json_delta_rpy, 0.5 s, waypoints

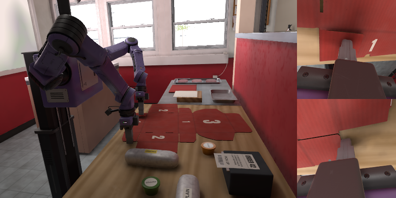R 366 -183 832, 0 1 -100, 4 -100 -1, 0. L 355 135 842, 2 -34 -94, 4 -94 34, 0. Base. Camera 604 -975 1264, -17 94 -29, 99 16 -6

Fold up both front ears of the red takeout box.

{"right": {"position": {"x": 1.6, "y": 5.2, "z": 3.3}, "rotation": {"roll": 0.0, "pitch": 0.0, "yaw": -0.5}}, "left": {"position": {"x": 0.1, "y": 0.1, "z": -5.1}, "rotation": {"roll": 0.1, "pitch": 0.2, "yaw": 0.0}}}
